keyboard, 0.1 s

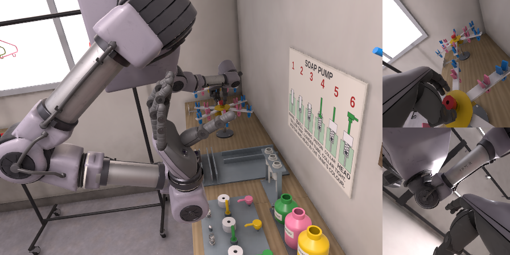R -8 154 412, 65 -75 -12, -76 -65 -7, 96, tips 15 -12 123, 26 105 124, 5 106 125, -16 106 122, -40 102 103. L 88 544 1395, 0 100 0, 49 0 -87, 41, tips 15 -19 124, 23 -75 126, 5 -74 125, -11 -40 64, -27 -38 58. Base. Camera 747, -6 44 90, 99 14 0

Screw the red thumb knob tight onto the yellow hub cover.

L> r1 w1 x1
